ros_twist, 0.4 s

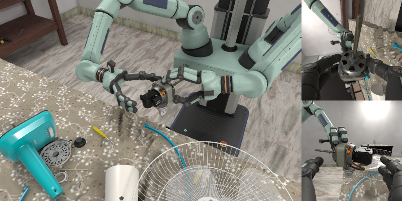R 660 -183 225, 9 100 2, 99 -9 -6, 143, tips 0 -84 177, 15 82 178, -15 82 178. L 623 -100 242, 26 -94 -24, -6 23 -97, 61, tips 0 45 176, 15 -35 178, -15 -42 178. Camera 1224 128 777, -65 -33 -68, -45 90 -1

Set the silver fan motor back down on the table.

right_twist: {linear: {x: 0.006, y: 0.086, z: 0.001}, angular: {x: 0.00, y: 0.00, z: 0.00}}
right_gripper: {position: 0.143}
right_thumb: {thumb_x: 0.000, thumb_y: 0.000, thumb_z: 0.000}
right_index: {index_x: 0.000, index_y: 0.000, index_z: 0.000}
right_middle: {middle_x: 0.000, middle_y: 0.000, middle_z: 0.000}
left_twist: {linear: {x: 0.000, y: 0.000, z: 0.000}, angular: {x: 0.00, y: 0.00, z: 0.00}}
left_gripper: {position: 0.046}
left_thumb: {thumb_x: 0.000, thumb_y: 0.000, thumb_z: 0.000}
left_index: {index_x: 0.000, index_y: 0.000, index_z: 0.000}
left_middle: {middle_x: 0.000, middle_y: 0.000, middle_z: 0.000}
